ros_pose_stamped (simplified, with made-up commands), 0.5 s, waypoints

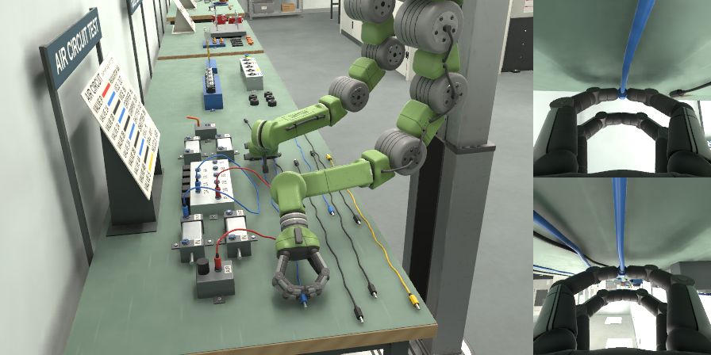R 414 -258 28, -3 -82 -58, 100 -4 0, 8, tips 18 -11 130, 18 12 130, -18 5 131, -18 -5 131. L 435 500 28, 5 82 -57, -100 5 -1, 7, tips 19 11 130, 18 -12 130, -18 -5 129, -18 5 129. Base. Camera 613 1318 709, -12 -89 -44, -99 15 -4
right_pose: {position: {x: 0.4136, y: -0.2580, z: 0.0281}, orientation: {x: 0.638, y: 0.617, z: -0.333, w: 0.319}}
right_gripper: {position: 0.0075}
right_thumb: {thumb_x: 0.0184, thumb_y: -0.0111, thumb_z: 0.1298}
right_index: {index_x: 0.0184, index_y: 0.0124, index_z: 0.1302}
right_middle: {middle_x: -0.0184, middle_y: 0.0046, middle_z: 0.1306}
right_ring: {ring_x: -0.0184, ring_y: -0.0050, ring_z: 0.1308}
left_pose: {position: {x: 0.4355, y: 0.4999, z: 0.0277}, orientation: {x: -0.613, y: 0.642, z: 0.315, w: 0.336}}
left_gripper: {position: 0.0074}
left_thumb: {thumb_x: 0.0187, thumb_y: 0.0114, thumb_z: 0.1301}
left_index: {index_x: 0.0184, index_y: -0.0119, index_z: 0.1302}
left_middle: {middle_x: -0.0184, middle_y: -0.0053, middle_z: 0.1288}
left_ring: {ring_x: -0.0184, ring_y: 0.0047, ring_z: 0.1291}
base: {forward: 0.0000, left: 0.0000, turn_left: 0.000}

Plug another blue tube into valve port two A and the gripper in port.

right_pose: {position: {x: 0.4133, y: -0.2577, z: 0.0347}, orientation: {x: 0.639, y: 0.616, z: -0.333, w: 0.319}}
right_gripper: {position: 0.0000}
right_thumb: {thumb_x: 0.0182, thumb_y: -0.0027, thumb_z: 0.1248}
right_index: {index_x: 0.0184, index_y: -0.0016, index_z: 0.1222}
right_middle: {middle_x: -0.0184, middle_y: -0.0109, middle_z: 0.1206}
right_ring: {ring_x: -0.0184, ring_y: 0.0105, ring_z: 0.1208}
left_pose: {position: {x: 0.4344, y: 0.4990, z: 0.0341}, orientation: {x: -0.614, y: 0.638, z: 0.320, w: 0.337}}
left_gripper: {position: 0.0000}
left_thumb: {thumb_x: 0.0183, thumb_y: 0.0029, thumb_z: 0.1246}
left_index: {index_x: 0.0184, index_y: 0.0026, index_z: 0.1217}
left_middle: {middle_x: -0.0184, middle_y: 0.0057, middle_z: 0.1223}
left_ring: {ring_x: -0.0184, ring_y: -0.0068, ring_z: 0.1215}
base: {forward: 0.0001, left: 0.0000, turn_left: 0.000}
